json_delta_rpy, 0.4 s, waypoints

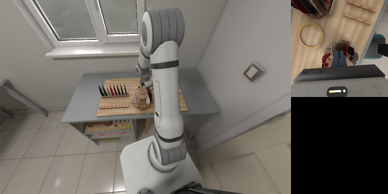R 515 -91 152, 3 -19 -98, -99 -10 -1, 2. Base. Head -20 52. Camera -5 124 760, 58 -22 -78, -35 -94 0

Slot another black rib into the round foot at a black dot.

{"arm": {"position": {"x": 0.5, "y": 0.8, "z": -0.2}, "rotation": {"roll": 0.6, "pitch": 0.3, "yaw": 0.0}, "grip": 0.15}}
